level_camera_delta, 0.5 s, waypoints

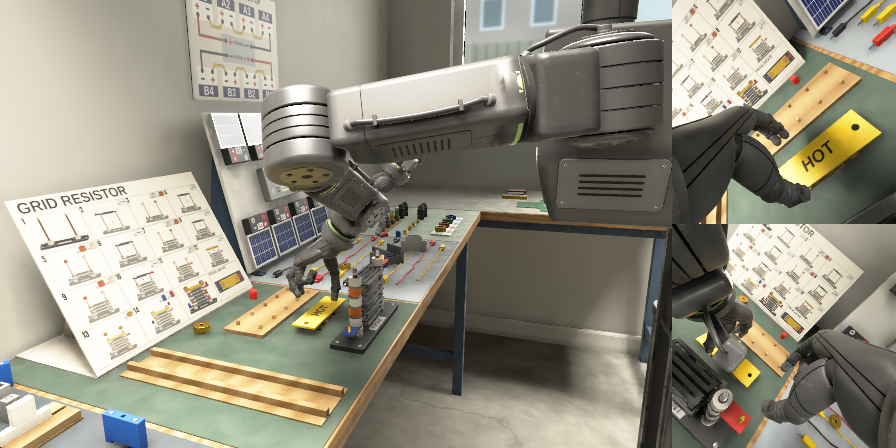R 53 220 928, -4 99 -14, -97 0 23, 25, tips 13 13 104, 13 65 105, 6 37 62, -9 34 54, -18 33 48. L -43 317 843, 0 100 -1, 92 -1 -39, 58, tips 12 -4 105, 20 -75 105, 6 -75 105, -8 -34 56, -18 -33 50. Base. Camera 378, 0 22 98, 100 2 0

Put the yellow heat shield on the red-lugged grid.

R516496597515500497499t500500500i500500500m500500500r500500501l501500502 L504510522502500501501t500500500i499500500m500500500r500500500l500500500 B500500500
